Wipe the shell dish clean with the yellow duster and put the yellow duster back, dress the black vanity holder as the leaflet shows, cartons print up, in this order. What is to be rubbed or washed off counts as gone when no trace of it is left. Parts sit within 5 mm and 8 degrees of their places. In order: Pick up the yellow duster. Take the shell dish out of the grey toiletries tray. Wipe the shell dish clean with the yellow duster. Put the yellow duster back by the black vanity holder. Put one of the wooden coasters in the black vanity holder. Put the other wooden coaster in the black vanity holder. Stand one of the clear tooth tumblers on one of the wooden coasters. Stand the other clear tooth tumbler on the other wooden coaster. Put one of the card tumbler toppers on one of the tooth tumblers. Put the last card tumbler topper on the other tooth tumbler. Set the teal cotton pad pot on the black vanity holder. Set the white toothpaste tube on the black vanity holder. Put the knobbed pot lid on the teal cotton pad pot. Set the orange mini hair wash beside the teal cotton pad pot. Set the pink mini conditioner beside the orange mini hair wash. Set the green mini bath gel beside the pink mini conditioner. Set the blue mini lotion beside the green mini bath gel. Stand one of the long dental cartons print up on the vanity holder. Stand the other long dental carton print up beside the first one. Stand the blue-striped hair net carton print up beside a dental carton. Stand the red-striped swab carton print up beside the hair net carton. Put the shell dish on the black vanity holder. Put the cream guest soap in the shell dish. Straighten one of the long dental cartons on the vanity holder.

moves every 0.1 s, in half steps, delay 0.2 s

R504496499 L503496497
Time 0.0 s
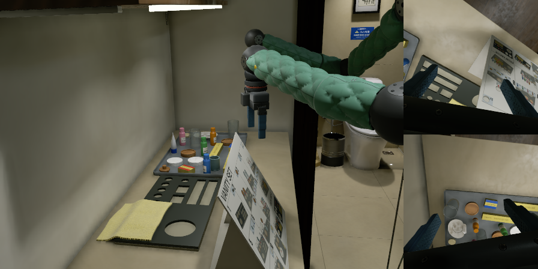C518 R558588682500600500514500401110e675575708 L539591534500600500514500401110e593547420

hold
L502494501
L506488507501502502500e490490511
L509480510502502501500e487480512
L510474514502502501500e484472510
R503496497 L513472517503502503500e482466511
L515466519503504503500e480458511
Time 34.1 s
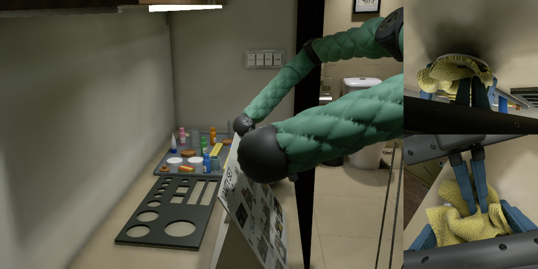C518 R553651576528577442410500456095e625547676 L551648574472575559410500456005e531569426

L532508535
L509506548
L485504551
L465502532
L456500503
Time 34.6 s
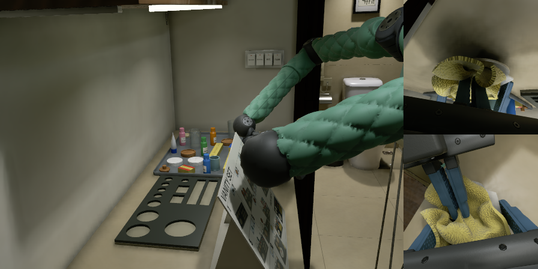C518 R553651576528576442410500456095e625547676 L555649580471576558410500455005e533573432

L464500473
L487500447
L512502442
L536504452
L547508476
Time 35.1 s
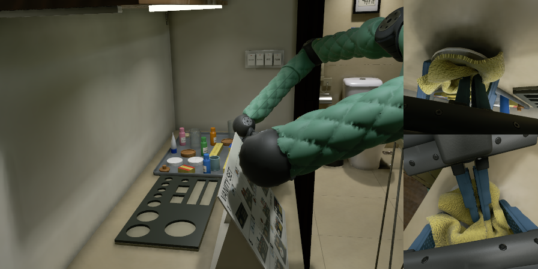C518 R553651576528577442410500456095e625547676 L548648576472576559410501456005e532571429

L547508506
L532508533
L509508552
L485504551
L463502531
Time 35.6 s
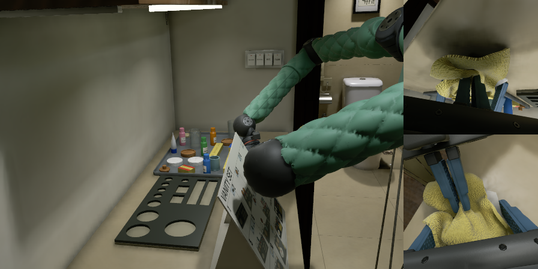C518 R553650576528577442410499456095e625547676 L556648577471576558410500455005e534576428

L456500503
L465498470
L485500450
L515502443
L534504453
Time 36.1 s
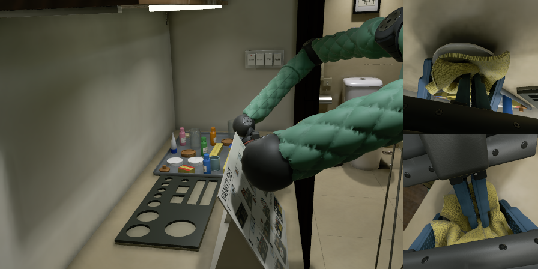C518 R553651576528577442410500456095e625547676 L548649578472576558410500456005e533574427

L547506476
L545510507
L530508536
L509506548
L484504549
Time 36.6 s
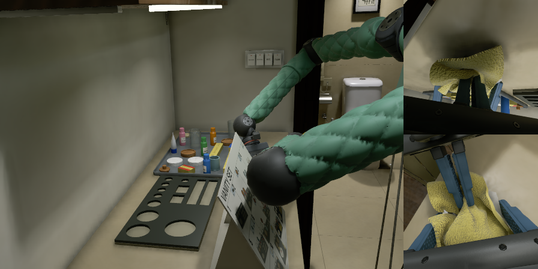C518 R553650576528577442410500456095e625547676 L556648576471576558410500455005e536579427

L464502530
L458500501
L467500474
L488500451
L511502445
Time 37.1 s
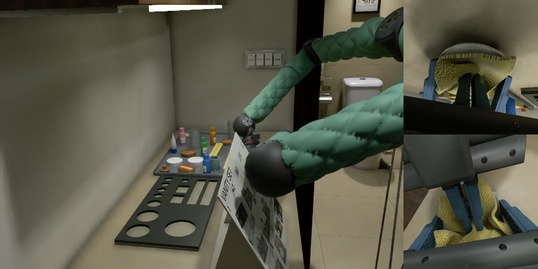C518 R553651577528576442410500456095e625547676 L549649582472577558410500456005e535578431

L534504455
L543506477
L543508507
L529508532
L507506547
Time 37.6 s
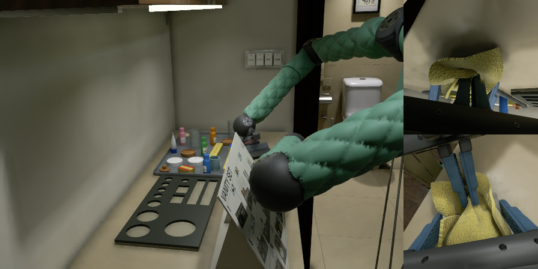C518 R553651576528577442410500456095e625547676 L554648573471575559410500456005e536581422

L485504544
L468502529
L464500501
L471500473
L487500454
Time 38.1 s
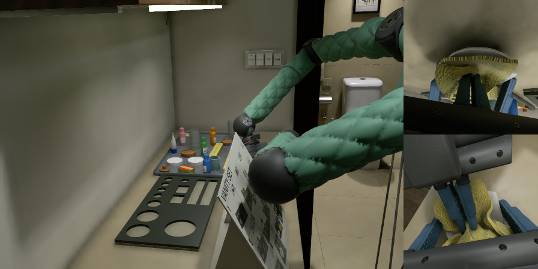C518 R553651577528576442410500456095e625547676 L551649583472577558410500456005e537582431

L513502450
L529504459
L540506481
L538506505
L528506530
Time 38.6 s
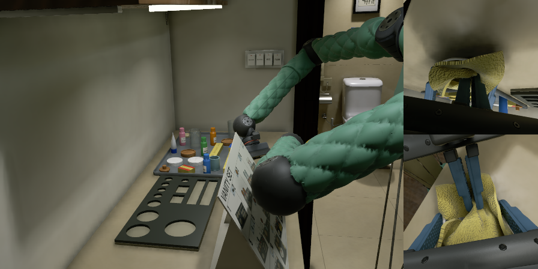C518 R553651576528577442410500456095e625547676 L552649574471575559410500456005e537582422

L508506540
L488504541
L473502525
L470500499
L481500477
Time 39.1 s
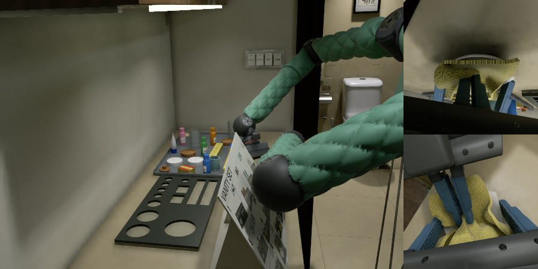C518 R553651576528576442410500456095e625547676 L553649582471576558410500456005e538585429

L503500469
L514502475
L510502488
hold
hold
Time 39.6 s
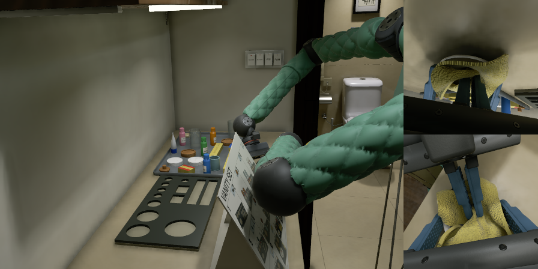C518 R553651576528577442410500456095e625547676 L551649577471576558410500456005e538585424

hold
L505488496
L506470493e489478506
L508442493e482464504
L509420490e478454504
L512412487497500499500e477450502
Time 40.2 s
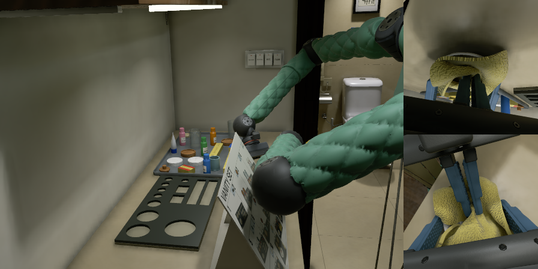C518 R553651576528577442410500456095e625547676 L552647576471576558410500456005e537583424

L513408484e478448500
L518414474495500498500e479444495
L523418459492500496500e481444488
L531428439486500492500e480436480
L539438421481500490500
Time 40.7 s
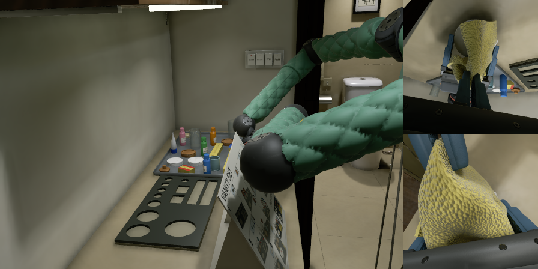C518 R553651576528577442410500456095e625547676 L555624572472578556410500456005e531569422

L544450413477500489500
L547456408477500489500
L547458410476500488500e490448467
L541462416477500489500e490444474
L531470439482500492500
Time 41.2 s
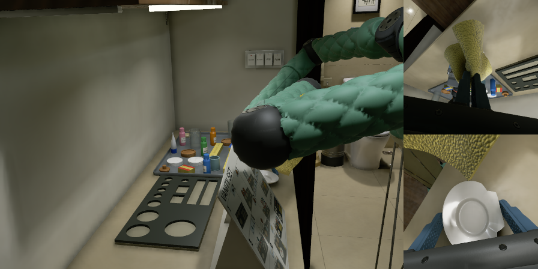C518 R553651576528577442410500456095e625547676 L566607549480589540410500456005e527550411

L520480463489500493500
L510490481
hold
hold
hold
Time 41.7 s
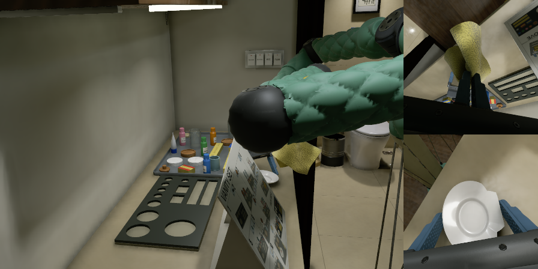C518 R553651576528577442410500456095e625547676 L572601538485594530410500456005e526544408

hold
hold
hold
hold
hold
